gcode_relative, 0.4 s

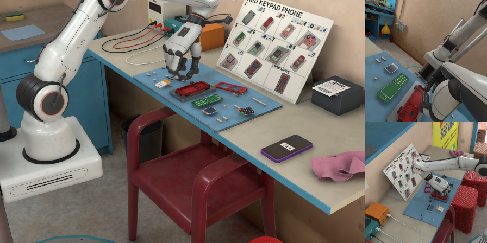R 564 95 59, -1 -7 -100, -95 -30 3, 0, tips 24 52 155, 26 80 157, 9 62 101, -14 57 90, -30 56 81. Base. Camera -131 -1332 791, 37 79 -49, 90 -44 -2

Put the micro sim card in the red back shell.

G91 G1 X-22.1 Y-12.6 Z-18.0 A-0.2 B-0.4 C-12.0 S0.0
